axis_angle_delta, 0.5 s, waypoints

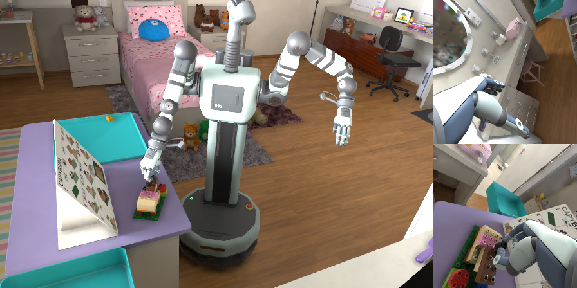R 572 -218 905, 0 0 -100, 95 -30 0, 5, tips 14 26 90, 15 50 91, 6 38 53, -8 36 47. L 324 460 1041, 0 0 -100, -100 0 0, 81, tips 13 10 103, 18 -89 104, 3 -90 105, -11 -90 102. Base. Camera 1516 100 1688, -84 -8 -53, -14 99 6

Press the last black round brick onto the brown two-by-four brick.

right position: 0.0 -0.2 -0.1; gripper: 0.0; thumb: 0.1 0.6 -0.2; index: 0.1 -0.6 -0.3; middle: 0.0 0.0 0.0; ring: 0.0 0.0 0.0
left position: 0.0 0.0 0.0
base: 0.0 0.0 0.0
